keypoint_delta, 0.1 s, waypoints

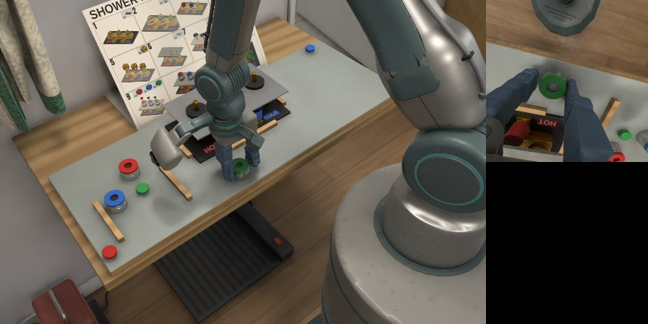R -55 732 655, 0 100 0, -81 0 -58, 49. Camera 773, -3 73 68, 100 4 0

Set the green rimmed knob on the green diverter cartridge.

R501503501500500501501500500
